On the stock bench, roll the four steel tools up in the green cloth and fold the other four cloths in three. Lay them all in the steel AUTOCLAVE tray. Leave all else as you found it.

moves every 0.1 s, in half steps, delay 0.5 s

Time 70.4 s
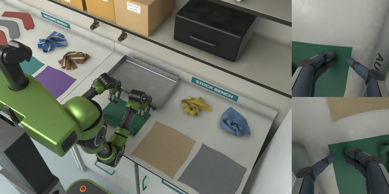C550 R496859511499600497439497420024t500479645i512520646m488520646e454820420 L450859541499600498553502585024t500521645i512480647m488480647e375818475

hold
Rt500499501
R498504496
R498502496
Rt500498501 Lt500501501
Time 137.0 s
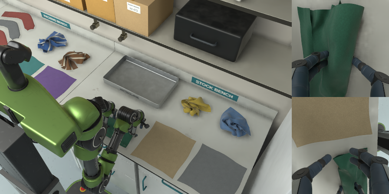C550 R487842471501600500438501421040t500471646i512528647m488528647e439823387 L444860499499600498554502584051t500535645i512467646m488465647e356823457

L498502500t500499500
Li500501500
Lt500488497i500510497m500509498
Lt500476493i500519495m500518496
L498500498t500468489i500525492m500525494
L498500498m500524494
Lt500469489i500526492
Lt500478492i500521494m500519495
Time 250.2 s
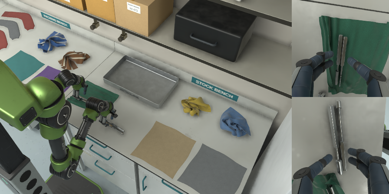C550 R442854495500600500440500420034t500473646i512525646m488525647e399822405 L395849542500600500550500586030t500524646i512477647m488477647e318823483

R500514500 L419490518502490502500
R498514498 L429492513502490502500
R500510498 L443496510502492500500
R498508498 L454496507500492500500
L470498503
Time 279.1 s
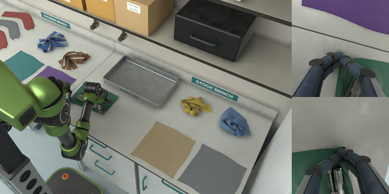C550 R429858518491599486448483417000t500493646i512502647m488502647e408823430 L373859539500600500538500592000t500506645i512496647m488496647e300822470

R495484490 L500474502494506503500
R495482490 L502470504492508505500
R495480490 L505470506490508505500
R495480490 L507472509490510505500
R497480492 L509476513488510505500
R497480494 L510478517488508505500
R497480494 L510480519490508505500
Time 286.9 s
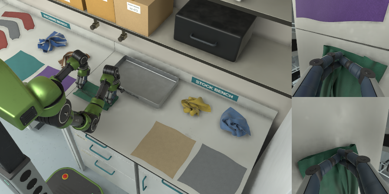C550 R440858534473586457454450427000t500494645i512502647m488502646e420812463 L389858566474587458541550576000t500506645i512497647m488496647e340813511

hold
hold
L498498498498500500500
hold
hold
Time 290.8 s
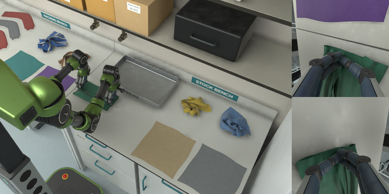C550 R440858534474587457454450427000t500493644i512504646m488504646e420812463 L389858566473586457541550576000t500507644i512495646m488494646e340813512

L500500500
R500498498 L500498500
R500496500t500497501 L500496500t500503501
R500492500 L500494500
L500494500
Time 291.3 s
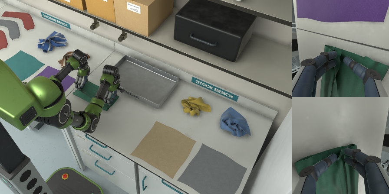C550 R440858534474587457454450427016t500484645i512517647m488517647e420812463 L389858566474586457541550576015t500516645i512484647m488484647e340813512

hold
Rt500501500 L500496498t500499500
R500498498
hold
hold
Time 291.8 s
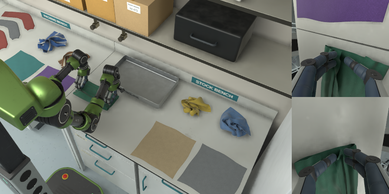C550 R440858534474587457454450427017t500482646i512516646m488516647e420812463 L389858566473586457541550576016t500517645i512484647m488484647e341813512

hold
hold
R498488502504500498500 L502488500504500498500
R497476508508502495500 L506476501510502495500
R497466514515502492500 L511464507517502490500
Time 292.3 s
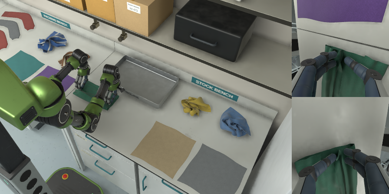C550 R440857534474587457454450427017t500482646i512516646m488516647e420812464 L390857566473586457541550576016t500517646i512484647m488484647e341813512

R500460518523500488500 L513460511525502485500
R506462519530500483500 L514462517530500481500
R510466521536500478500 L514466519536500478500
R514474523538500474500 L514472523538500476500
R515478525540500474500 L514478523540500474500
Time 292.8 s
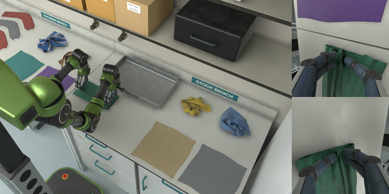C550 R440856535474587459453451426017t500482646i512516646m488516647e420812463 L390856567474587458542549577016t500517646i512484647m488484647e341813512

R514486523540500474500 L514486523542500474500
R514494523542500474500 L514496521542500474500
R514504521542500474500 L514504521542500474500
R512512519542500474500 L512512521542500474500
R512520517540500476500 L512518519540500476500
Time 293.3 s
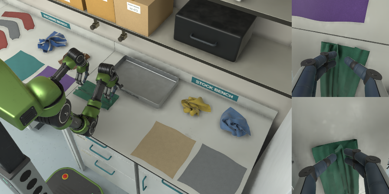C550 R442849540485596477448472419016t500482646i512516646m488516647e417815458 L393849570485596477547527584016t500517646i512484647m488484647e337816507

R510522515536500478500 L510522515536500478500
R507518509524500483500 L507516509524500483500
R502510504515500490500
hold
hold
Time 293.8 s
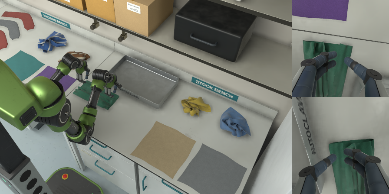C550 R445849545503600504446505416016t500483646i512516646m488516647e413819448 L397849576503600505549494587016t500517646i512484647m488484647e330820498

hold
hold
hold
hold
hold
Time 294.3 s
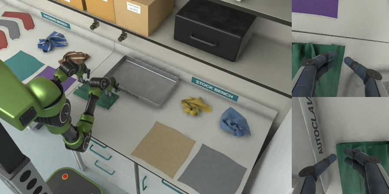C550 R447852548513597520448524418016t500483646i512516646m488516647e411821440 L398852578513597520547476585016t500517646i512484647m488484647e324822492

L498500498
hold
hold
hold
R500502502t500498500i500502500m500502500 L500504500t500502500i500498500m500498500
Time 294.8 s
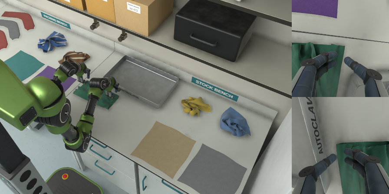C550 R447852548513597521448524418016t500483646i512516646m488516647e410821440 L398852578513597521547476585016t500517646i512484647m488484647e324822491

R502508504 L500508502
R503514506 L502514504500502502500
R503518506 L503518506
R502522504 L503520506
R502522502500498500500 L500522504502502500500
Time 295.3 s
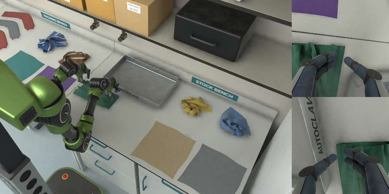C550 R447852548513597521448524418017t500482646i512516646m488516647e410821440 L398852578513597520547476585017t500517646i512484647m488484647e324822491

R500520500 L500520502
R500518498 L500520498
R498512498500500500500
hold
hold
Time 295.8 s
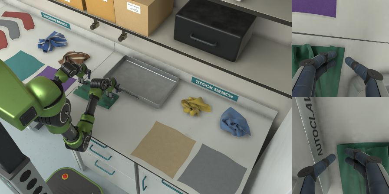C550 R448856549513597521448524418020t500481646i512518646m488518647e411821441 L399856580513597520548476584020t500519646i512482647m488482647e324822492

hold
Li500499500
hold
L498500498498500500500
R500498498496500502500 L498500498494500503500i500499500
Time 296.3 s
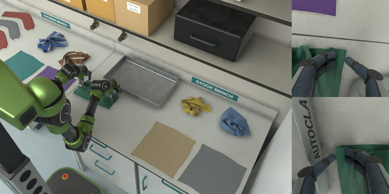C550 R448858549513597520448524418020t500481646i512518646m488518647e411821440 L399858580513597521549475584020t500519646i512482647m488482647e324822492

R500500496490500505500 L498500498490500505500
R500500496487500509500 L498502498487500507500
R497502494485500510500 L500502498485500510500i500498500
R498500496485500510500 L498502496485500510500
R498500496485500510500 L498502496485500510500
R497502494485500510500 L498502496485500510500
R497500494485500510500 L497502494485500510500
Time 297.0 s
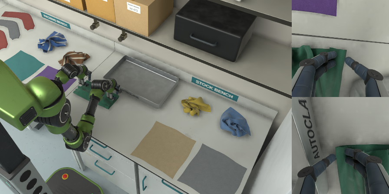C550 R448858549512598519448522417020t500481646i512518646m488518647e411821441 L399859580512598519549478584020t500519646i512483646m488482647e325822492

R497502494485500510500 L498502496485500510500i500498501
R498502496487500509500 L497502494485500510500
R498500498491500507500 L498502496m500498500
hold
hold
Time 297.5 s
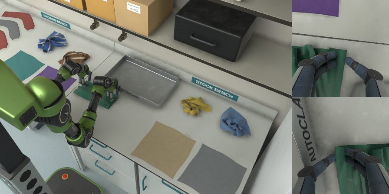C550 R447859548505600508447509416020t500481646i512518646m488518647e413819447 L398859579505600508550491586019t500519646i512482646m488483646e329820498

Li500498501
Lm500499501
L500500498500500500500
Rt500505499i500497500m500496500 Lt500495500i500502501m500503501
R500500498i500496500m500495500 Li500504500m500505500
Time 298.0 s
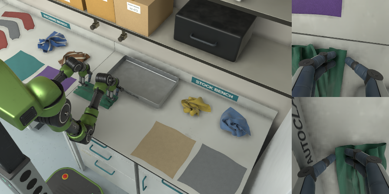C550 R447859548500600501447500415020t500481646i512518646m488518647e414818450 L398860579500600500550500586020t500519646i512482646m488482646e331819500

R500502498t500505500i500496500m500495500 Lt500495500i500505500m500505500
Rt500504500i500496500m500495500 Lt500495500i500505500m500506500
Rt500504500i500496500m500495500 Lt500495500i500505500m500505500
Rt500505500i500496500m500495500 Lt500495500i500505500m500505500
Rt500505500i500496500m500495500 L500502500t500494500i500505500m500505500
R500502498t500505500i500496500m500495500 Lt500494500i500505500m500505500
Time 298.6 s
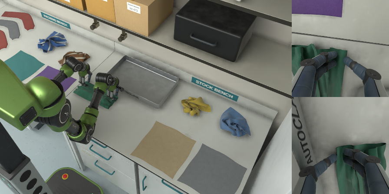C550 R447860548500600500447500415012t500485645i512514646m488514647e414818450 L398859578500600499550501586012t500515646i512485646m488486647e332819501

Rt500505500i500496500m500495500 Lt500494500i500505500m500506500
Rt500505500i500496500m500495500 Lt500494500i500505500m500506500
Rt500506499i500495500m500495500 Li500505500m500506500
Rt500502499i500495500m500495500 Li500506499
Ri500495500 L498502498t500496498i500503499m500503499
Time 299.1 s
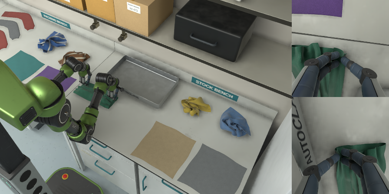C550 R447860548500600500447500415001t500490646i512510646m488508647e414818450 L398859578500600500550501586001t500509646i512490647m488491647e332819501

Ri500494500m500498499 Lt500489495i500508497m500508496
R500502500t500508497i500497498m500495497 Lt500483491i500512494m500513493
Rt500515494i500493496m500490495 L500502500t500479488i500516492m500516492
Rt500520490i500489494m500486493
Rt500520490i500488494m500484493
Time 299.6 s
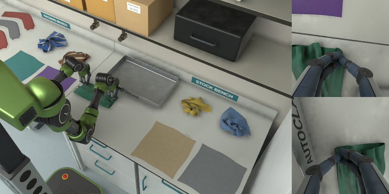C550 R447859548500600501447500415000t500491647i512506647m488504648e414818450 L398859578500600500550500586000t500505647i512494648m488496648e332819501

Lt500482490
Rm500485492
R500502496t500519490
Rm500485492
hold
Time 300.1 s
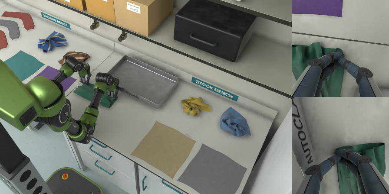C550 R447859548500600500447500415000t500493646i512503646m488503647e414818451 L398859578500600499550501586000t500502646i512495647m488497647e332819501

hold
R500502498
hold
hold
L498502500
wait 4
R500496496 L498496498
R499488494498500498500 L498488498
R499478494 L498478498
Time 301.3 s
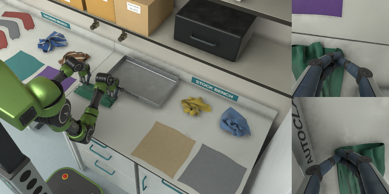C550 R447859548500600501447500415000t500493646i512503646m488503647e414818451 L398859578500600499550500586000t500502646i512495647m488497647e332819501

R497470492 L496470496502500500500
R495466492 L495464492
R495466488 L493466491
R493466489 L493466489
R493466487 L493468487
R493468487 L490470485
R490470483 L490472483
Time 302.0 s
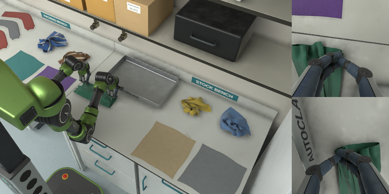C550 R447856547500600500447500415000t500493646i512502646m488503647e414818451 L398856578500600500550500586000t500502645i512495647m488498647e332819501

R490472481 L488472481
R488474479 L488474481
R488476479 L488476481
R488480481 L488480483
L491486487
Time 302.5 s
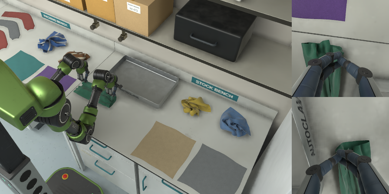C550 R445849545500600500447500415000t500496645i512501645m488503647e414818450 L396850576500600500550500586000t500502645i512495647m488498647e331819500

L495492492
hold
hold
hold
hold
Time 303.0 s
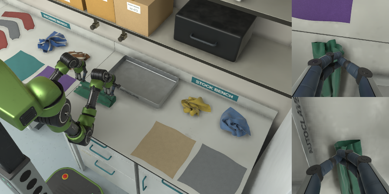C550 R443845541500600500447500415000t500496645i512501645m488503647e413819448 L394846573500600500550500586000t500502645i512495647m488498647e330820498

hold
hold
hold
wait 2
R497490492 L495490492500498500500
R493482487 L491482489
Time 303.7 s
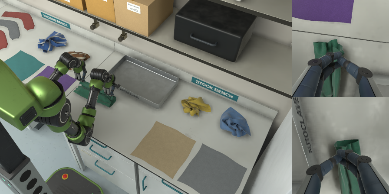C550 R443845541500600499447500415000t500496645i512501645m488503647e413819448 L394845572500600500550500586000t500502645i512495647m488498647e330820498

R490474481 L488474483
R488470477 L486470479500498500500
R485472473 L483472474
R483474470 L481474470
R481478468 L479478468500498502500
R480482466 L479482468
R478486466 L478486466
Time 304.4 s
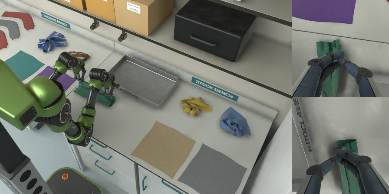C550 R442842540500600500447500415000t500496645i512501645m488503647e413819447 L393842571500600500550500587000t500502645i512495647m488498647e329820497

R478490464 L478490464
R478496464 L478494464
R478498464 L476500464
R478506464 L476504464
R478508464 L478508464
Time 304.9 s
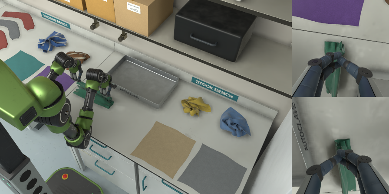C550 R439838534500600500447500415000t500496645i512501645m488503647e411820444 L389838565500600500549500587000t500502645i512495647m488498647e327821495

R481510468 L479510468
R483510472 L481512472
R488508479
L493504489
hold
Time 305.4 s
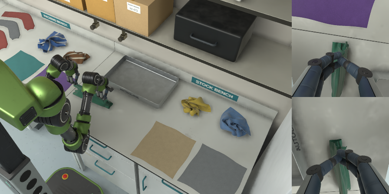C550 R434838527500600500447500415000t500496645i512501645m488503647e409822438 L385838558499600500549500587000t500502645i512495647m488498647e323822490

hold
hold
hold
hold
hold
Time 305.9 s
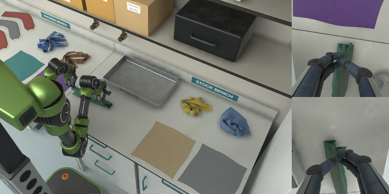C550 R432839523500600500447500415000t500496645i512501645m488503647e408823433 L382840554499600500549500587000t500502645i512495647m488498647e319823486

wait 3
R495504492 L495504492
R491508487 L491508487
R488514481 L488512479500498498500
R486516477502502500500 L486516477
R485518475 L483518476
R485520475 L484522478
R488522477502500500500 L486524477
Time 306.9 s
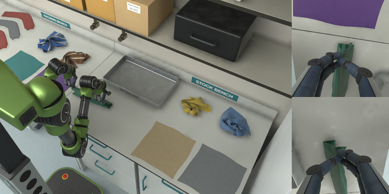C550 R432840523500600499447500415000t500496645i512501645m488503647e408823432 L382840554499600500549500587000t500502645i512495647m488498647e318823485

R488524479 L488524479502498498500
R488526481504500500500 L488526481504498498500
R488528481504500498500 L488526481
R490528485 L490528485504500498500
R493530489504500498500 L493530489504500498500
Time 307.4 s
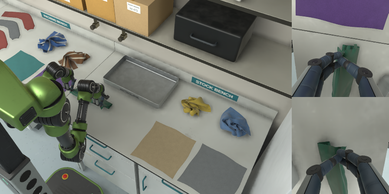C550 R429844518500600500446500416000t500496645i512501645m488503647e406823425 L379844550500600500548500588000t500502645i512495647m488498647e313824480

R495532492504500498500 L495532492504500498500
R498532496504500498500 L498532496504500498500
R500532498 L500532498504500498500
R502530502 L500532500
R502528504502500500500 L502528504
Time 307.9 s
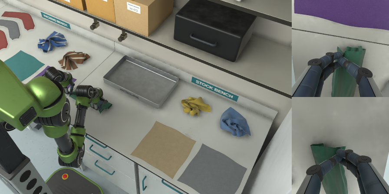C550 R427849515501600502446503416000t500496645i512501645m488503647e406824420 L377849547502600502547498588000t500502645i512495647m488498647e309823476

R505524506 L503524506
R505516506 L503516506
hold
hold
hold
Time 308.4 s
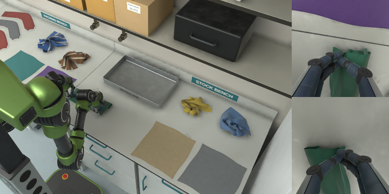C550 R427855515502600504446505416000t500496645i512501645m488503647e405823416 L377855546503600504547495588000t500502645i512495647m488498647e305823473

hold
hold
hold
hold
hold
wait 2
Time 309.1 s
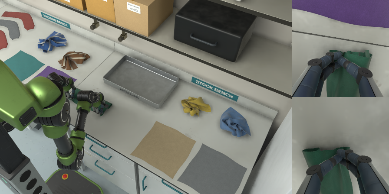C550 R427858516502600504446505416000t500496645i512501645m488503647e405823416 L378858547503600504547495588000t500502645i512495647m488498647e305823473

R498500496t500514492i500492496m500487493 L498498496t500484491i500513494m500513494
R497500494t500505496i500500498m500496496 Lt500494495i500505496m500504496
R495498492t500492500i500511501m500508499 L495498494t500509499i500494499m500491499
R495496492t500486501i500515502m500514500 L495496494t500516500i500489500m500486500
R495494494 L495494492i500488501m500487501
R497492494i500508501 L497492494i500492501
R498494496
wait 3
